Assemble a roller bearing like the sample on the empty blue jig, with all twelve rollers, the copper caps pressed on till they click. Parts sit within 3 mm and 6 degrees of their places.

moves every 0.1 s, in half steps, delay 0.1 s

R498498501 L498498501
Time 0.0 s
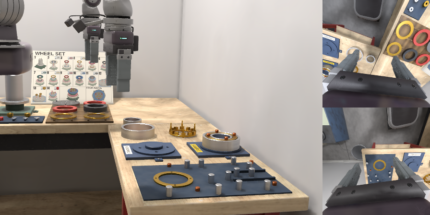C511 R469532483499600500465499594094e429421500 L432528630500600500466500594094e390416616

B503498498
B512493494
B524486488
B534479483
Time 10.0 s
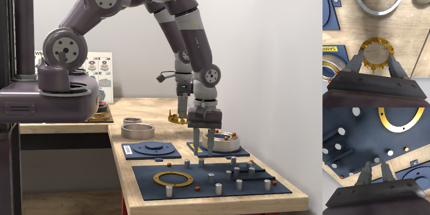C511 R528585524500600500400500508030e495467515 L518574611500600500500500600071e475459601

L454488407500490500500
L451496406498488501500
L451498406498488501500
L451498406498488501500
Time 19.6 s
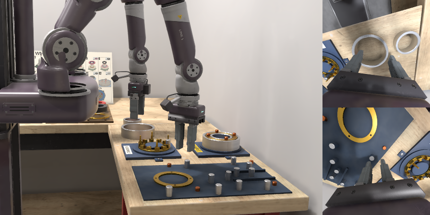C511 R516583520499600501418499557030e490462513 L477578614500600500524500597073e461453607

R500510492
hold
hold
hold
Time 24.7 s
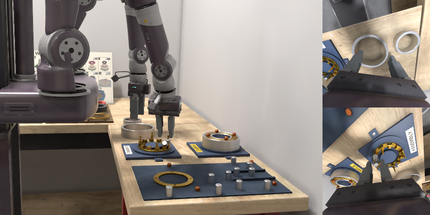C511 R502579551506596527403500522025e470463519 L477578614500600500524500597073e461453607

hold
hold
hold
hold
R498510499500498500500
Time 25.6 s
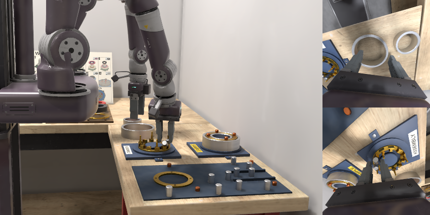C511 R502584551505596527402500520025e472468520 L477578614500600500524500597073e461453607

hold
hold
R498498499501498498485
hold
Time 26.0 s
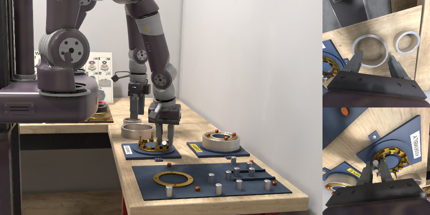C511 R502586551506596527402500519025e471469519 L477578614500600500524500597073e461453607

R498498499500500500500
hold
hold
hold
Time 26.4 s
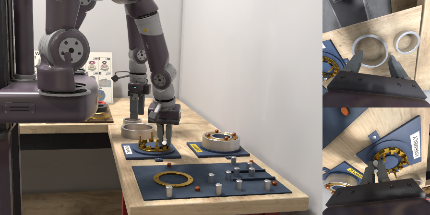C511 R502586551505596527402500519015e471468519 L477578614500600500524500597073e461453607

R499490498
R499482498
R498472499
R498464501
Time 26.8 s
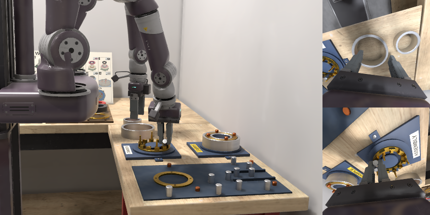C511 R502583551506596527402500519015e470466519 L477578614500600500524500597073e461453607

R498460499
R497460497499502502500
R497470488495508506500
R496484478488516510500
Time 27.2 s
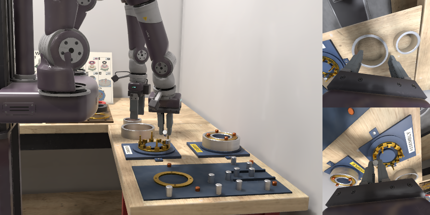C511 R502575551505596527402500520015e469459518 L477578614500600500524500597073e461453607

R495494470484522515500
R494500466482526516500
R494504464482528516500
R492508465480528516500
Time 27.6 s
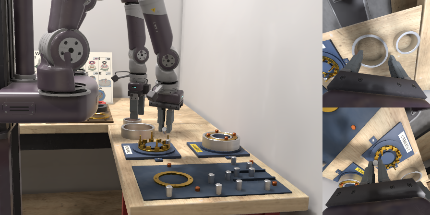C511 R501574545498599515407493537015e475455521 L478578614500600500524500597073e461453607

R492510465480528518500
R492510465480528518500
R492508465480528516500
R492508465480528516500
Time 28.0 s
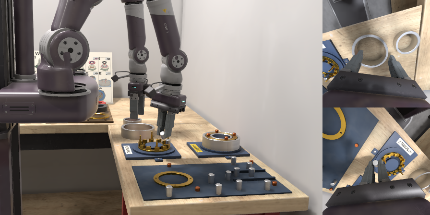C511 R500576537487599502418488557015e480457522 L477578614500600500524500597073e461453607

R492508465482528516500
R492508465482528518500
R490506465480528518500
R490506465480528516500
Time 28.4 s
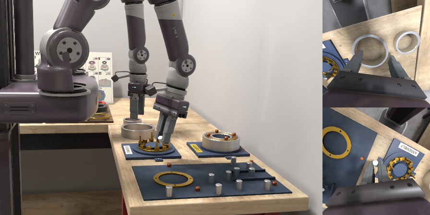C511 R498578529471595491436488576015e486461522 L477578614500600500524500597073e461453607

R490506467482526516500
R490508467482526518500
R490506467480528518500
R491508469480528516500
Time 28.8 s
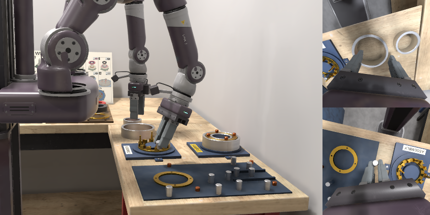C511 R496579523459590486452492587015e492466520 L477578614500600500524500597073e461453607

R491516471481524514500
R493526475485520513500
R495534485492514509500
R498538492
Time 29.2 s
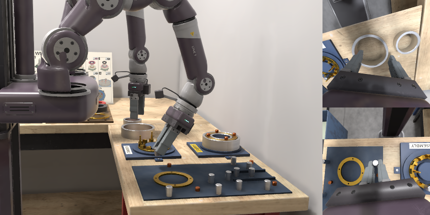C511 R495584517447583483468499595015e498475518 L477578614500600500524500597073e461453607

R498532499
R496522499
R498512501
R500508500
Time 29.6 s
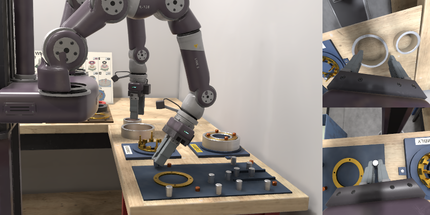C511 R495590517446582483469500595015e500479519 L477578614500600500524500597073e461453607

R500504500
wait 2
R498502499
hold
R498504499
R498504499499500498514
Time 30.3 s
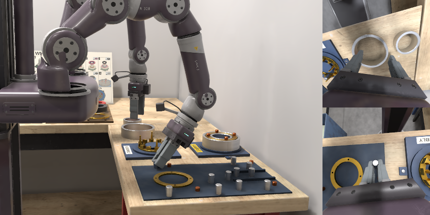C511 R495591517446582483469500595015e500480519 L477578614500600500524500597073e461453607

hold
hold
hold
R499496498
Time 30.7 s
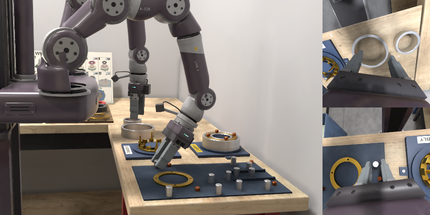C511 R495592517447583483469500595029e500480519 L477578614500600500524500597073e461453607

R499484498
R498472499
R498468499505494494500
R498472499509486489500
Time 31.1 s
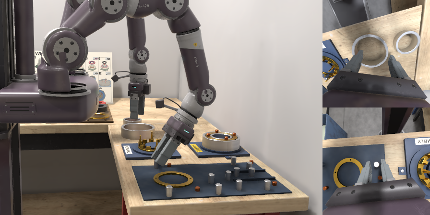C511 R495587517448584483468499595029e498475518 L478578614500600500524500597073e461453607

R498482499510480485500
R499494498511476482500
R499500498515474481500
R499500498515474481500
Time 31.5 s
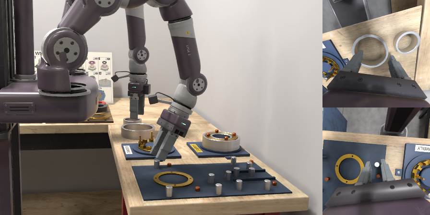C511 R495585517464592484450495586029e493468518 L477578614500600500524500597073e461453607

R497498497515474479500
R498498499513474480500
R498498499513474480500
R498498499515474481500
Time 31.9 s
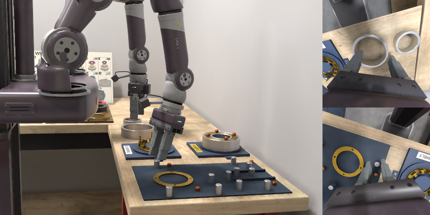C511 R495585516481598489433496574029e487463517 L477578614500600500524500597073e461453607

R498498499515476481500
R498498499513476480500
R499498498511478482500
R498498499512480484500
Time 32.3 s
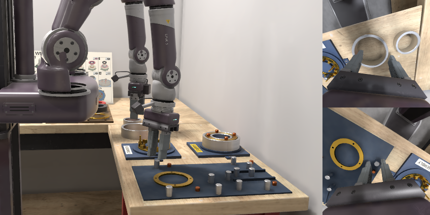C511 R494585516495600496422498563029e484460514 L477578614500600500524500597073e461453607

R498498501509486489500
R500498500505492494500
hold
R498500499
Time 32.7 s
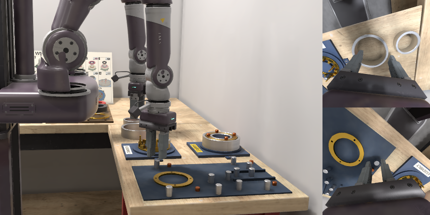C511 R495585516500600500418500557029e484459513 L478578614500600500524500597073e461453607

hold
hold
hold
R498510501
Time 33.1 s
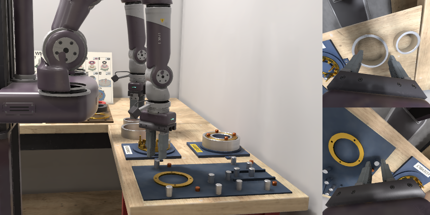C511 R494585516500600500418500557029e484459513 L477578614500600500524500597073e461453607

R496522501e505522503 Le502500499
R496526501e502526501 Le504500499
R498520501e501520502 Le504500499
R498510499
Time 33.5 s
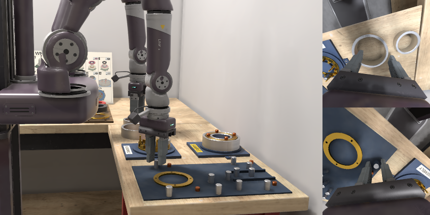C511 R494590517500600500418500557029e485464514 L477578614500600500524500597073e461452608

hold
hold
R498498501499500498481
hold
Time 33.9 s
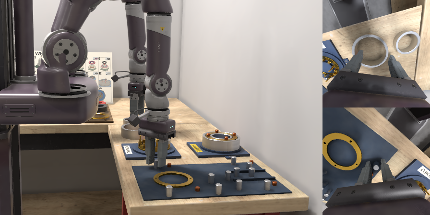C511 R494591517500600500418500557029e485464514 L477578614500600500524500597073e461452608

R499500498500500500500
R499500498
hold
hold
R498486501
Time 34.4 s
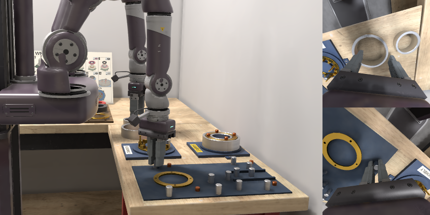C511 R494591517500600500418500557015e485464514 L477578614500600500524500597073e461452608

R499468502
R502444512
R504428528e457442504
R510436555e465454523 Le500502500
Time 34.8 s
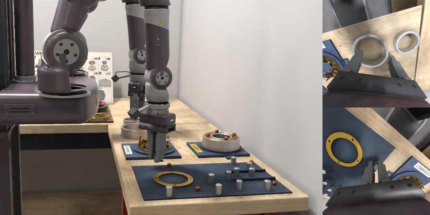C511 R495582518500600500418500557015e478455514 L477578614500600500524500597073e462452608

R518456580
R520480596
R521492598
R519498590
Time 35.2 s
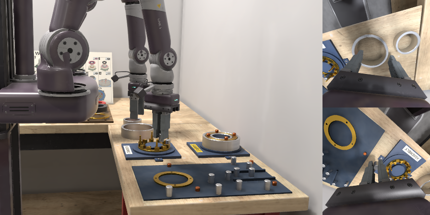C511 R499575535500600499418501557015e475454524 L477578614500600500524500597073e461452608

R514498575
R510498553504500499500
R505500532
R502504514
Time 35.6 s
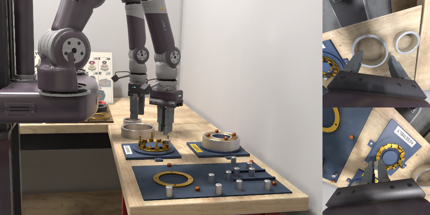C511 R502575550500600500418500557015e475456530 L477578615500600500524500597073e461452608

R501506502
R499504498
R499502498
hold
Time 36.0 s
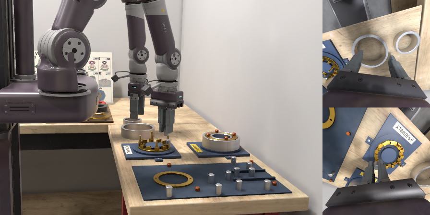C511 R502576550500600500418500557015e476457530 L477578614500600500524500597073e461452608

R498500499
hold
hold
hold
R498514499
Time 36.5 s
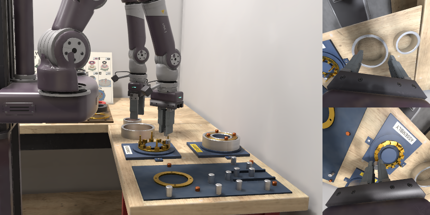C511 R502576550500600500418500557015e476457530 L477578614500600500524500597073e461452608

R498530499
R498538499
R499536498500500500500
R497530497
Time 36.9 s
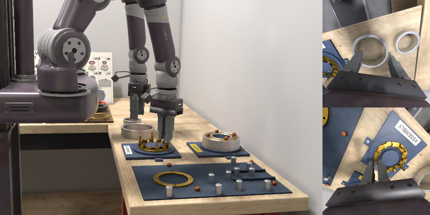C511 R502584550500600500418500557015e479463533 L478578615500600500524500597073e461452608

R498520499
R498510499
hold
hold
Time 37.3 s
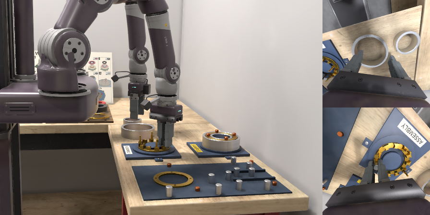C511 R502587550500600500418500557015e481465534 L477578614500600500524500597073e461452608

R499498498500500500510
R499498498500500500507
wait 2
R498496499
R498486499
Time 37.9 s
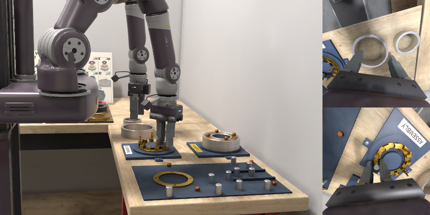C511 R502587550500600500418500557022e481465534 L477578614500600500524500597073e461452608

R498472499
R498458499
R505454496500502500500
R533470484500510500500
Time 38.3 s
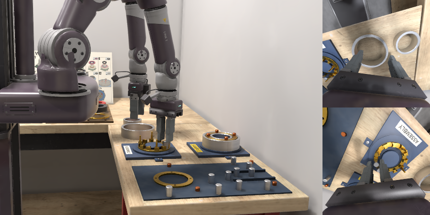C511 R502579550500600500418500557022e477459531 L477578614500600500524500597073e461452608

R564488470500520500503
R587498462500528500500
R600500456500534500505
R601498455500534500500
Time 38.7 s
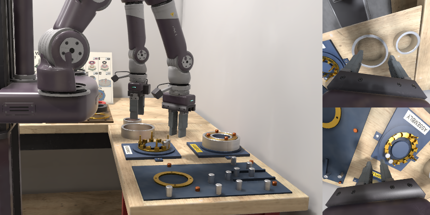C511 R516578544500600500428500569027e486462525 L478578614500600500524500597073e461452608

R601498453499534498500
R601500455499534498500
R600504456499532498500
R587518462499524498500
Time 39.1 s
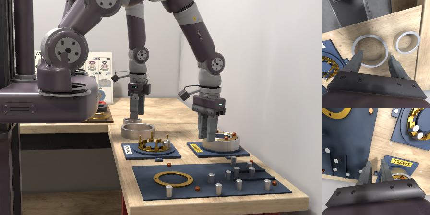C511 R538578535499600501448499585027e497470519 L477578614500600500524500597073e461452608

R568532469499516498503
R544532479499508498500
R523526487499504498500
R509514495
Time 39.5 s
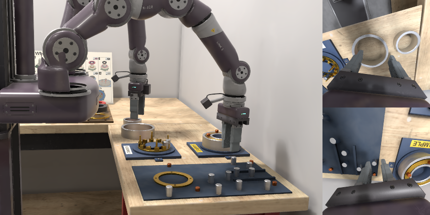C511 R552584530499600500457499590030e503479517 L478578614500600500524500597073e461452608

hold
hold
hold
hold
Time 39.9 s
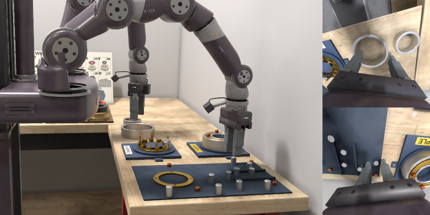C511 R552585530500600500457500590030e503480517 L477578614500600500524500597073e461452608

R500510500
R501522498
R501526498
R499522498
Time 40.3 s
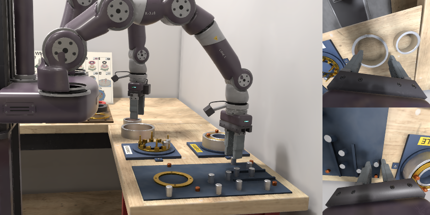C511 R552589529500600500457500590030e505483517 L477578614500600500524500597073e461452608

R498512499
hold
hold
R498498501499500498480
hold
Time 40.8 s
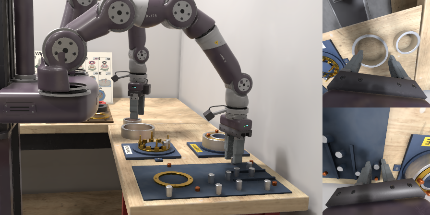C511 R552591529500600500457500590030e505484517 L477578614500600500524500597073e461452608

hold
hold
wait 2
R498484499
R496466499
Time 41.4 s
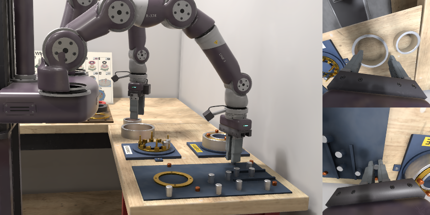C511 R552590529501600500457500590015e505483517 L478578614500600500524500597073e461452608

R485442505
R467426510
R441436518
R418458526
